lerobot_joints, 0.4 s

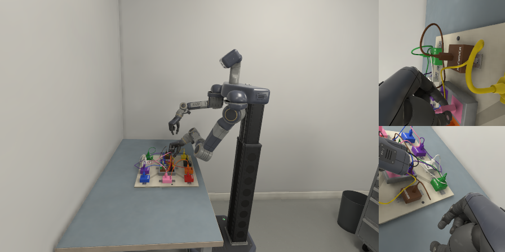R joints 103 77 -101 101 106 -57 -43, 363 -368 965, -8 12 -99, 82 57 0, 11, tips 15 29 124, 15 66 125, 6 43 74, -10 40 66, -22 39 60. L joints -35 33 -54 70 -26 -93 40, 393 -125 861, 33 52 -79, -86 51 -2, 0, tips 15 -36 124, 16 -57 125, 7 -45 63, -10 -43 56, -22 -42 51. Torso joints 648. Base. Camera 442 1238 1485, -12 -96 -27, -99 11 5
{"right_j1.pos": 102.7, "right_j2.pos": 77.1, "right_j3.pos": -101.1, "right_j4.pos": 101.2, "right_j5.pos": 106.0, "right_j6.pos": -56.9, "right_j7.pos": -43.0, "right_grip.pos": 12, "right_thumb_x.pos": 14.6, "right_thumb_y.pos": 28.5, "right_thumb_z.pos": 124.1, "right_index_x.pos": 15.1, "right_index_y.pos": 66.0, "right_index_z.pos": 125.4, "right_middle_x.pos": 6.2, "right_middle_y.pos": 43.3, "right_middle_z.pos": 74.0, "right_ring_x.pos": -10.2, "right_ring_y.pos": 40.4, "right_ring_z.pos": 66.3, "right_little_x.pos": -21.8, "right_little_y.pos": 38.9, "right_little_z.pos": 59.6, "left_j1.pos": -35.0, "left_j2.pos": 32.9, "left_j3.pos": -54.5, "left_j4.pos": 70.0, "left_j5.pos": -25.7, "left_j6.pos": -92.8, "left_j7.pos": 40.1, "left_grip.pos": 0, "left_thumb_x.pos": 14.8, "left_thumb_y.pos": -35.8, "left_thumb_z.pos": 124.1, "left_index_x.pos": 15.9, "left_index_y.pos": -57.0, "left_index_z.pos": 125.2, "left_middle_x.pos": 6.7, "left_middle_y.pos": -45.0, "left_middle_z.pos": 62.5, "left_ring_x.pos": -10.3, "left_ring_y.pos": -43.3, "left_ring_z.pos": 56.1, "left_little_x.pos": -21.7, "left_little_y.pos": -41.7, "left_little_z.pos": 51.3, "t1.pos": 648.4, "forward.pos": 0.0, "left.pos": 0.0, "turn_left.pos": 0.0}

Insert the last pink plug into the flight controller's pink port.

{"right_j1.pos": 102.6, "right_j2.pos": 77.1, "right_j3.pos": -101.1, "right_j4.pos": 101.2, "right_j5.pos": 106.0, "right_j6.pos": -57.0, "right_j7.pos": -42.9, "right_grip.pos": 12, "right_thumb_x.pos": 14.7, "right_thumb_y.pos": 28.4, "right_thumb_z.pos": 124.2, "right_index_x.pos": 15.1, "right_index_y.pos": 66.2, "right_index_z.pos": 125.4, "right_middle_x.pos": 6.5, "right_middle_y.pos": 43.4, "right_middle_z.pos": 74.2, "right_ring_x.pos": -10.3, "right_ring_y.pos": 40.6, "right_ring_z.pos": 66.0, "right_little_x.pos": -21.5, "right_little_y.pos": 38.8, "right_little_z.pos": 59.5, "left_j1.pos": -34.8, "left_j2.pos": 32.4, "left_j3.pos": -54.6, "left_j4.pos": 69.6, "left_j5.pos": -25.7, "left_j6.pos": -92.3, "left_j7.pos": 40.3, "left_grip.pos": 0, "left_thumb_x.pos": 18.1, "left_thumb_y.pos": -52.9, "left_thumb_z.pos": 118.2, "left_index_x.pos": 18.9, "left_index_y.pos": -39.1, "left_index_z.pos": 118.1, "left_middle_x.pos": 6.7, "left_middle_y.pos": -45.0, "left_middle_z.pos": 62.4, "left_ring_x.pos": -10.4, "left_ring_y.pos": -43.5, "left_ring_z.pos": 55.7, "left_little_x.pos": -21.7, "left_little_y.pos": -41.7, "left_little_z.pos": 50.3, "t1.pos": 648.0, "forward.pos": 0.0, "left.pos": -0.1, "turn_left.pos": 0.0}
